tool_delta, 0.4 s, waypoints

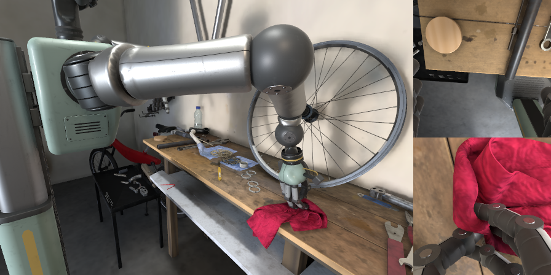R 293 378 587, 25 97 1, -86 23 -47, 0, tips 0 -5 143, 23 -4 143, 0 13 149, -23 -16 138. L -267 190 1275, 0 100 0, 59 0 -81, 126, tips 0 76 145, 23 -74 147, 0 -74 147, -23 -74 147. Camera 404, 0 27 96, 100 -1 0

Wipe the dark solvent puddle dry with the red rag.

R461493500500500500499t500525483i500492496m500473488r500500500 L501501500500500500500
